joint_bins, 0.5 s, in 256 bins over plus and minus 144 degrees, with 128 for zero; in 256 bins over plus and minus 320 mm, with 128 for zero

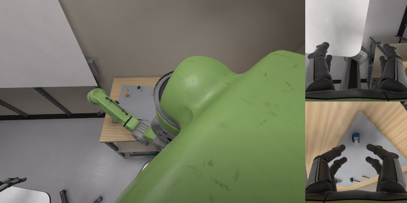R joints 0 2 33 75 101 152 132, 487 -257 83, -10 -24 -96, 93 -36 0, 50, tips 19 -33 147, 18 33 147, -18 34 146, -18 -33 146. L joints 16 -3 70 50 110 159 -145, 515 323 201, 0 0 -100, 52 -85 0, 126, tips 18 74 147, 18 -74 147, -18 -74 147, -18 74 147. Torso joints 820. Base. Head -56 55. Camera 74 -59 796, 32 -48 -82, -83 -56 0

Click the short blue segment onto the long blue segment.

128 131 119 130 137 118 137 28 128 136 128 128 120 128 128 121 128 128 135 128 128 128 128 128 128 128 128 255 128 128 128 128 128 128 128 128 128 128 128 128 128 128 128 128 128 128
